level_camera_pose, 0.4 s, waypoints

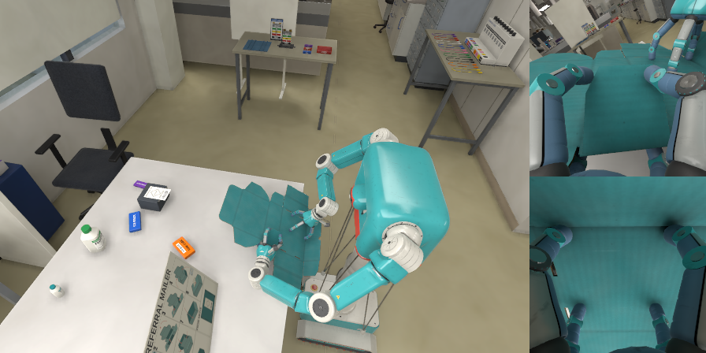R 200 1204 848, -50 86 9, -72 -36 -59, 113, tips 0 -63 123, 63 0 123, 0 64 123, -64 0 123. L 55 1129 741, 27 5 96, 93 -28 -24, 62, tips 0 43 123, 40 0 123, 0 -33 123, -33 0 124. Base. Camera 2097, 2 71 70, 100 -2 0
R550801462450586509428464441113t500500500i500500500m500500500r500500500 L514782435527505596593472476062t500500500i500500500m500500500r500500500 B500500500

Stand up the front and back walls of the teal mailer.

R550804463451586509427464442126t500483495i500500501r499500500 L513783436526505597593472477009t500472492i463500485m500535483r535500482
